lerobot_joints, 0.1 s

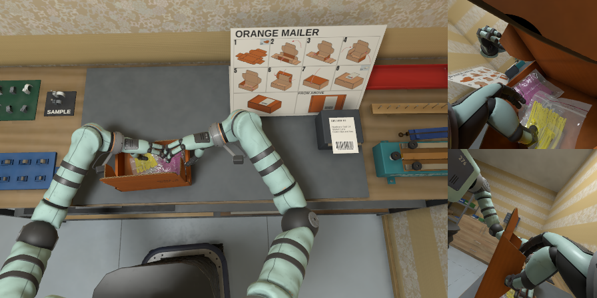R joints 42 38 -23 86 149 -93 -23, 445 -94 964, -37 59 -72, 14 80 59, 47, tips 13 10 105, 18 69 106, 3 70 105. L joints 46 16 -25 69 109 -88 -35, 500 1 831, -13 -33 -94, -4 94 -32, 45, tips 12 -12 101, 18 -69 105, 3 -69 105. Torso joints 247. Base. Camera 222 -198 1808, 28 -2 -96, -9 -100 0
{"right_j1.pos": 41.5, "right_j2.pos": 38.2, "right_j3.pos": -23.4, "right_j4.pos": 86.3, "right_j5.pos": 149.4, "right_j6.pos": -92.9, "right_j7.pos": -22.8, "right_grip.pos": 59, "right_thumb_x.pos": 13.2, "right_thumb_y.pos": 9.7, "right_thumb_z.pos": 104.8, "right_index_x.pos": 17.5, "right_index_y.pos": 69.4, "right_index_z.pos": 105.5, "right_middle_x.pos": 3.3, "right_middle_y.pos": 69.9, "right_middle_z.pos": 105.2, "left_j1.pos": 46.3, "left_j2.pos": 16.5, "left_j3.pos": -25.2, "left_j4.pos": 68.7, "left_j5.pos": 109.1, "left_j6.pos": -88.1, "left_j7.pos": -34.9, "left_grip.pos": 56, "left_thumb_x.pos": 12.3, "left_thumb_y.pos": -11.5, "left_thumb_z.pos": 101.3, "left_index_x.pos": 18.0, "left_index_y.pos": -69.2, "left_index_z.pos": 105.2, "left_middle_x.pos": 3.2, "left_middle_y.pos": -69.3, "left_middle_z.pos": 105.0, "t1.pos": 247.0, "forward.pos": 0.0, "left.pos": 0.0, "turn_left.pos": 0.0}

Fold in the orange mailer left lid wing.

{"right_j1.pos": 38.7, "right_j2.pos": 38.1, "right_j3.pos": -18.5, "right_j4.pos": 89.8, "right_j5.pos": 152.1, "right_j6.pos": -97.6, "right_j7.pos": -32.9, "right_grip.pos": 60, "right_thumb_x.pos": 12.6, "right_thumb_y.pos": 9.1, "right_thumb_z.pos": 104.7, "right_index_x.pos": 17.5, "right_index_y.pos": 69.6, "right_index_z.pos": 105.5, "right_middle_x.pos": 3.3, "right_middle_y.pos": 69.8, "right_middle_z.pos": 105.2, "left_j1.pos": 45.9, "left_j2.pos": 16.0, "left_j3.pos": -24.9, "left_j4.pos": 67.7, "left_j5.pos": 109.3, "left_j6.pos": -87.8, "left_j7.pos": -36.3, "left_grip.pos": 65, "left_thumb_x.pos": 9.6, "left_thumb_y.pos": -4.3, "left_thumb_z.pos": 102.0, "left_index_x.pos": 18.0, "left_index_y.pos": -69.4, "left_index_z.pos": 105.2, "left_middle_x.pos": 3.3, "left_middle_y.pos": -69.5, "left_middle_z.pos": 105.0, "t1.pos": 246.7, "forward.pos": 0.1, "left.pos": 0.0, "turn_left.pos": 0.0}
